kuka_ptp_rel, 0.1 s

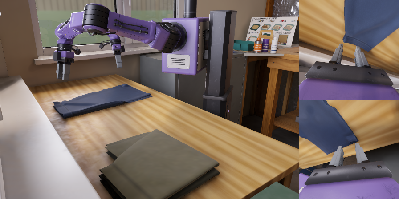R joints 86 22 96 84 64 115 -13, 484 -18 911, -23 14 -96, 59 -77 -25, 38. L joints 119 51 54 89 63 103 -102, 553 369 922, 1 25 -97, -98 19 4, 38. Torso joints 687. Base. Camera -319 1185 1188, 42 -84 -33, -90 -44 -2

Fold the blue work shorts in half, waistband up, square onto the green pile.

R: PTP_REL {A1 0.39, A2 -1.39, A3 0.24, A4 -0.56, A5 -0.90, A6 0.24, A7 4.44}
R: GRIP(42.4)
L: PTP_REL {A1 1.20, A2 1.74, A3 0.18, A4 2.98, A5 -0.31, A6 1.26, A7 4.46}
L: GRIP(42.1)
